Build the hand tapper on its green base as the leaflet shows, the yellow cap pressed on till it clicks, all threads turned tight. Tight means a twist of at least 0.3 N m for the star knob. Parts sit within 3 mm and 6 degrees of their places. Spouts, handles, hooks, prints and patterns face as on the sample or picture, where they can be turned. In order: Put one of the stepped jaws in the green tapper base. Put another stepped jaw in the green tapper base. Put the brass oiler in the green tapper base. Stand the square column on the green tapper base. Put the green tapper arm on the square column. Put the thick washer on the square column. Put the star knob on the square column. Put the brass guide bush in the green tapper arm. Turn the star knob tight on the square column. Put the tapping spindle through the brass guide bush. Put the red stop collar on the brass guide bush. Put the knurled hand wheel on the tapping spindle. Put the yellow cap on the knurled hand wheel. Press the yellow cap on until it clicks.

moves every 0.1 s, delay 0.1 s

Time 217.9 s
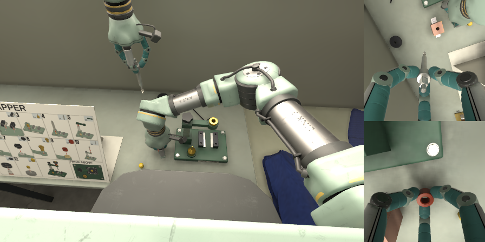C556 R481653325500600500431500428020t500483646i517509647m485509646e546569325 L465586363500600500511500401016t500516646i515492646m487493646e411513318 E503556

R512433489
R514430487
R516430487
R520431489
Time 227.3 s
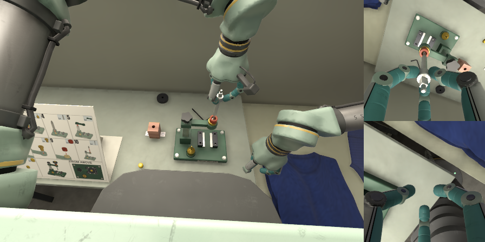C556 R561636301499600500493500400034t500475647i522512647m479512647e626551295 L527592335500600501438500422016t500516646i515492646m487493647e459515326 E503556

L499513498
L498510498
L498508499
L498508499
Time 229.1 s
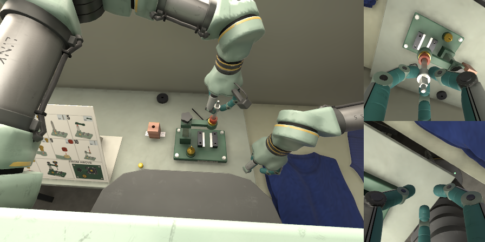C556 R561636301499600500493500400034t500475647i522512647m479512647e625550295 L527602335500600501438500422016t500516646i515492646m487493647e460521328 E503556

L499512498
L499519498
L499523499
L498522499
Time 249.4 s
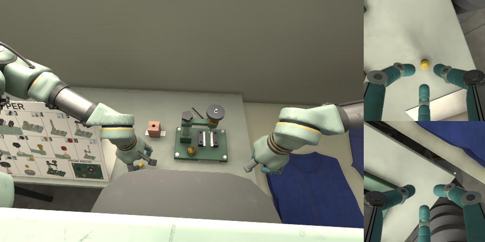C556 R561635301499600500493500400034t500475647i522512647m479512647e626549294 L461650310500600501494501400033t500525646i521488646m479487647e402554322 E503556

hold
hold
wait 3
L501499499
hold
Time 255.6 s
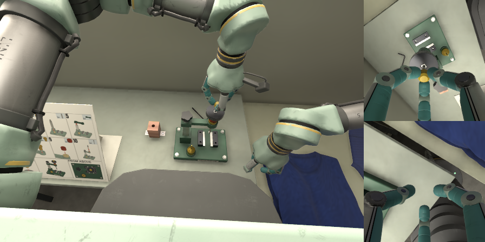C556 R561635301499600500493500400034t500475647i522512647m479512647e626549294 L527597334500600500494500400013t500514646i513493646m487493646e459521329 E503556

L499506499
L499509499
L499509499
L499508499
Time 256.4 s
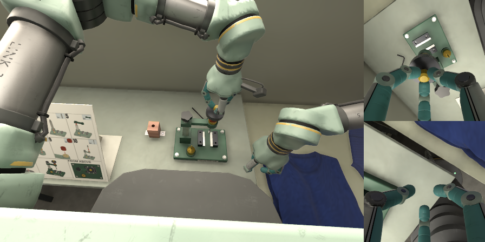C556 R561635301499600500493500400034t500475647i522512647m479512647e626549294 L527602335500600500494500400012t500514646i513493646m487493646e459524329 E503556

L499505499
L499503499
hold
hold
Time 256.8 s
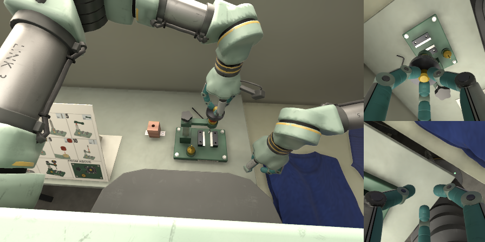C556 R561635301499600500493500400034t500475647i522512647m479512647e626549294 L527603335500600500494500400012t500514646i513493646m487493646e459525330 E503556

Lt500496498i494503497m506504497
Lt500501500i499500500m501500500
Lt500502500i501499500m499499500
Lt500503500i502499500m498499500
Lt500503500i503498500m497498500
Lt500505500i505497500m495497500
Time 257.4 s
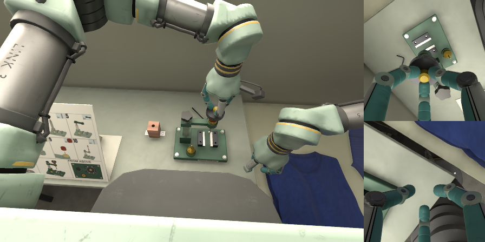C556 R561635301499600500493500400034t500475647i522512647m479512647e626549294 L527604335500600500494500400017t500517646i515492646m485492646e459525330 E503556

hold
Lt500503500
hold
hold
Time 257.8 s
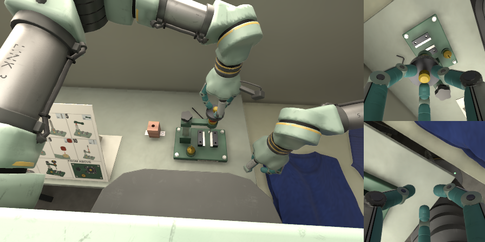C556 R561635301499600500493500400034t500475647i522512647m479512647e626549294 L527604335500600500494500400028t500522646i519489646m481489646e459525330 E503556

hold
Lt500501500
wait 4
L498499498
hold
hold
hold
L498494499
L498489499t500497500i497502500m503502500
L498485500t500496500i496502500
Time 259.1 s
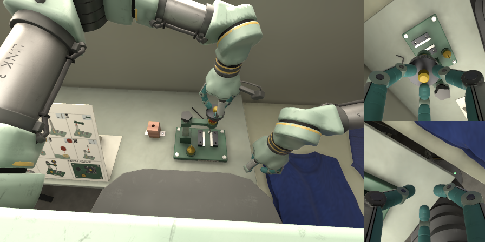C556 R561635301499600500493500400034t500475647i522512647m479512647e626549294 L527603334500600500494500400027t500522646i519489646m481489646e459524330 E503556

L499485499i496502500m504502500
L499489499t500496500i496502500m504502500
L499494499t500496500i496502500m504502500
L499499499t500496500i496502500m504502500
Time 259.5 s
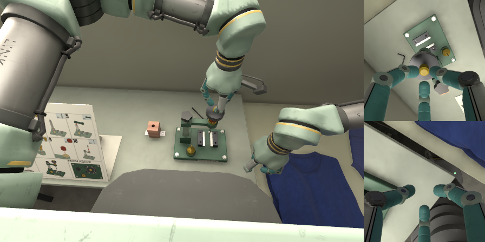C556 R561635301499600500493500400034t500475647i522512647m479512647e626549295 L527599335500600500494500400017t500516646i514492647m486492646e459522329 E503556

Lt500496500i496503500m504502500
L499501499t500496500i496503500m504502500
Lt500496500i496503500m504502500
Lt500496500i495502500m504503500
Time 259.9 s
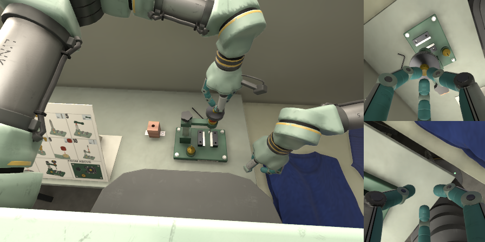C556 R561635301499600500493500400034t500475647i522512647m479512647e626549294 L527599335500600500494500400007t500512646i510495647m490494647e459523329 E503556

L498501498t500496500i495502500m504503500
L498503498t500496500i495503500m504503500
L498506499t500496501m504502500
L499507499t500497500i498501499m503501499
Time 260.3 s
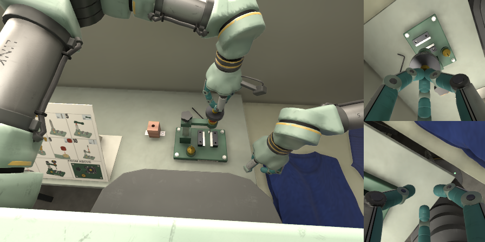C556 R561635301499600500493500400034t500475647i522512647m479512647e626549295 L527600335501600501494501400000t500508647i507496648m492496648e458523329 E503556

L499510499t500495497i491505494m508504495
L498513499499500501500
L498514499
L498514498
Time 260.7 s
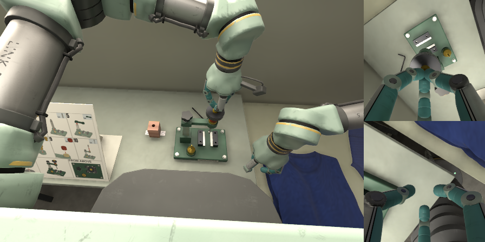C556 R561635301499600500493500400034t500475647i522512647m479512647e626549295 L528601336501600501494501400001t500508647i507496647m492496647e459524330 E503556

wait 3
L498514498
hold
hold
L497509498
L497504498
L497500498
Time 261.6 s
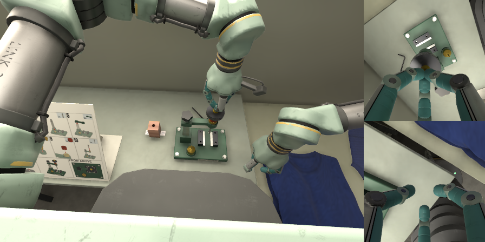C556 R561635301499600500493500400034t500475647i522512647m479512647e626549295 L528601336501600500494500400001t500508646i507496647m492496646e460524330 E503556

L498496498
L498495498t500500498i496502497m504501497
Lt500508500i505496499m495496499
Lt500513500i512493500m488493500
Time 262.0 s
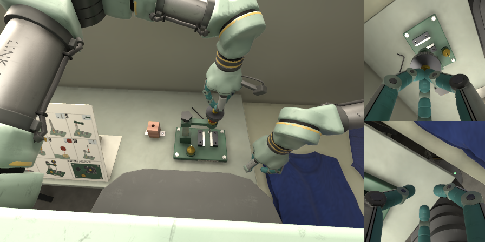C556 R561635301499600500493500400034t500475647i522512647m479512647e625549294 L527600335500600500494500400000t500509646i506497646m493496646e459523329 E503556

Lt500512501i512493501m488493501
Li509495501
hold
hold
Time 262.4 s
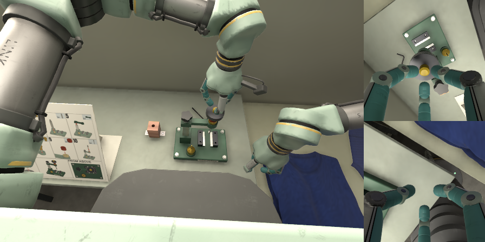C556 R561635301499600500493500400034t500475647i522512647m479512647e626549295 L527600335500600500494500400026t500521646i518490647m482490646e459523329 E503556

L499500499
L498504499
L498508498
L498510498
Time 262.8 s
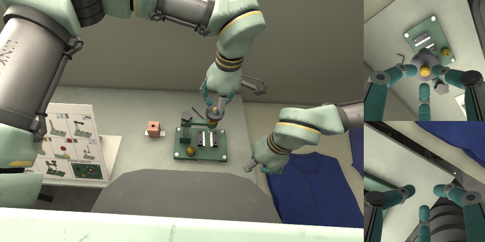C556 R561635301499600500493500400034t500475647i522512647m479512647e626549294 L527601335500600500494500400027t500522646i519489647m481489647e459523329 E503556

L499509499
hold
L499502499
hold
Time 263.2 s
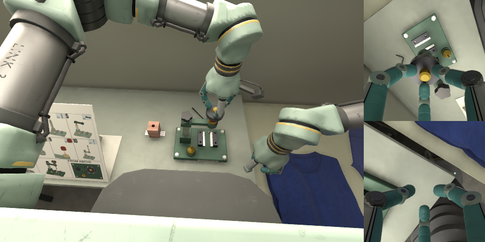C556 R561635301499600500493500400034t500475647i522512647m479512647e626549294 L527603335500600500494500400027t500522646i519489647m481489647e459525330 E503556

Lt500496500i496502500m504502500
Lt500495500
Li496502500m504502500
Lt500495500i495503500m504502500
Lt500495500m504502500
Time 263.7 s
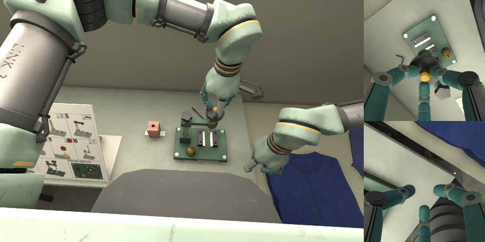C556 R561635301499600500493500400034t500475647i522512647m479512647e626549294 L527604335500600500494500400019t500517647i515491647m484491647e459525330 E503556

Lt500495500i495503500m504503500
Lt500501500i500500499m505503500
Lt500497498i495503497m504502498
Lt500493496i491506495m508504495
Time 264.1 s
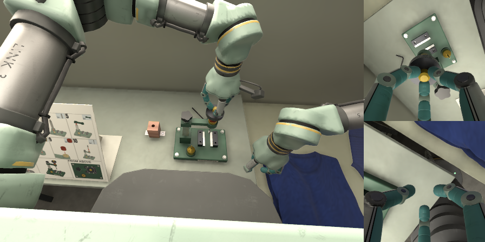C556 R561635301499600500493500400034t500475647i522512647m479512647e626549295 L527603335500600500494500400015t500516647i514492647m487493648e459525330 E503556

Li492505496m506503496
hold
L499497498t500494498
L499496498
L499494499m506504497
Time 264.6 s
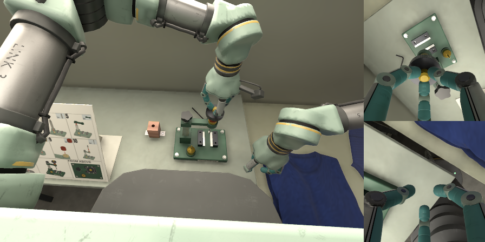C556 R561635301499600500493500400034t500475647i522512647m479512647e626549294 L527603335500600500494500400013t500515647i513493647m487493647e459525330 E503556

L499493499
hold
hold
L498497499
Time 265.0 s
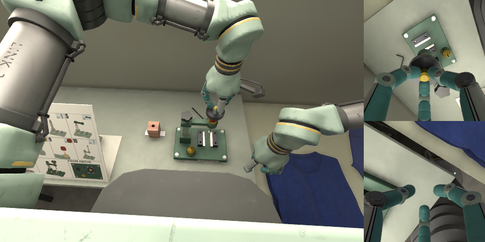C556 R561635301499600500493500400034t500475647i522512647m479512647e626549294 L527602335500600500494500400013t500515647i513493647m487493647e459524329 E503556

L498497499
Lt500493497i492505496m507504496
Lt500492496i491506495m508505495
Li490506495m509505495
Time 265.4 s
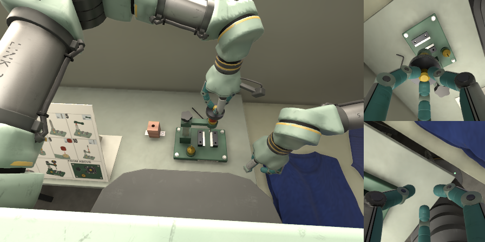C556 R561635301499600500493500400034t500475647i522512647m479512647e626549294 L527602335500600500494500400013t500514647i513493647m487493646e459524329 E503556

L499499498
L499502498
L499504498
L499504499
L499503499t500496499i495503498m504503498
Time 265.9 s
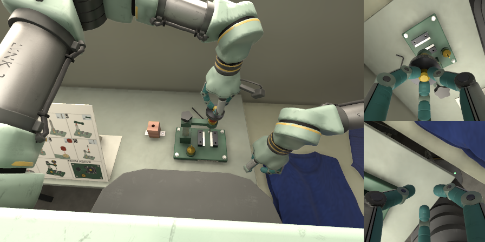C556 R561635301499600500493500400034t500475647i522512647m479512647e626549294 L527603335500600500494500400013t500514646i513493647m488493646e459525330 E503556

Lt500499500i499500500m501500500
Lt500502500i501499500m499499500
Lt500503500i502499500m498499500
Lt500504499i503498499m497498499
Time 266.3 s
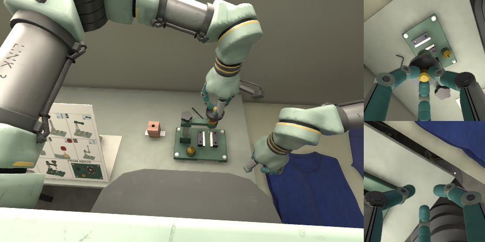C556 R561635301499600500493500400034t500475647i522512647m479512647e626549295 L527604335500600500494500400016t500516647i514491647m486492647e459525330 E503556

Lt500506500i506497500m494497500
Lt500505500
Li504498500
hold
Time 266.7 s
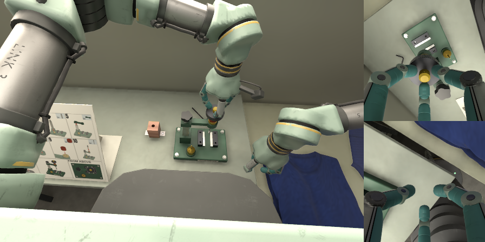C556 R561635301499600500493500400034t500475647i522512647m479512647e626549294 L527604335500600500494500400028t500522647i519489647m481489647e459525330 E503556

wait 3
L498491498t500508500i507496500m493496500
L497482495500501500500t500517500i514492500m486492500
L494473486500507500500t500524500i520489500m480488500
L491468476500513500500t500519500i517490500m483490500
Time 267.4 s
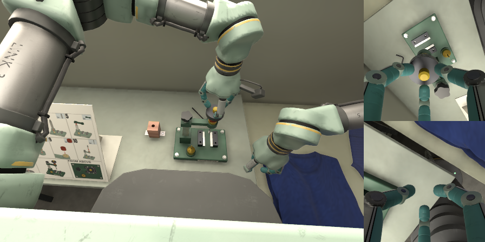C556 R561635301499600500493500400034t500475647i522512647m479512647e626549294 L527601334500600500494500400049t500534647i528484647m472484647e458522329 E503556

L488468467501518499500i511494500
L486470462500519500500
L485474459500520500500
L485477459500520500500
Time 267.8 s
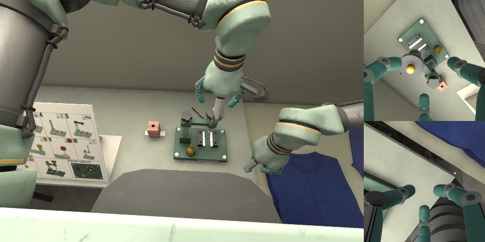C556 R561635301499600500493500400034t500475647i522512647m479512647e626549295 L523591324500600500474500403080t500548647i541476647m459476647e454514326 E503556

L486482462500520500500
L488488467500519500500
L491493475499517500500
L494496483499513500500
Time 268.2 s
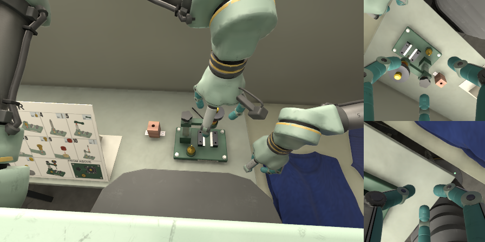C556 R561635301499600500493500400034t500475647i522512647m479512647e626549295 L519585312500600501453501412080t500548647i542476647m458476647e452509325 E503556

L496498490500508500500
L497499495
hold
hold
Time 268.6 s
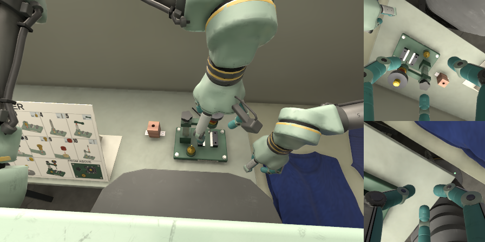C556 R561635301499600500493500400034t500475647i522512647m479512647e626549295 L518585309500600500445500417080t500548647i542476647m458476647e452509324 E503556

hold
hold
hold
hold
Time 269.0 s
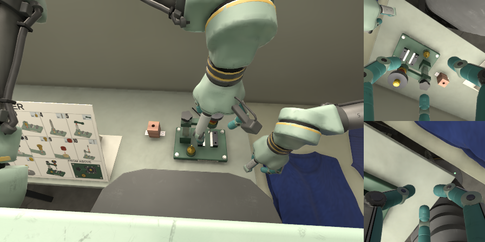C556 R561635301499600500493500400034t500475647i522512647m479512647e626549295 L518585309500600500445500417080t500548647i542476647m458476647e452509324 E503556

hold
hold
hold
hold
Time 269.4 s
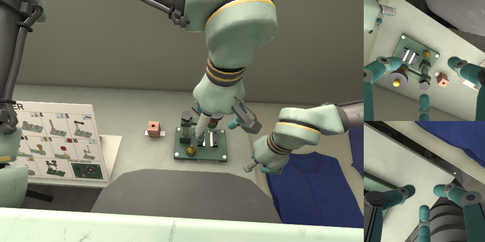C556 R561635301499600500493500400034t500475647i522512647m479512647e626549295 L518585309500600500445500417080t500548647i542476647m458476647e452509324 E503556

done
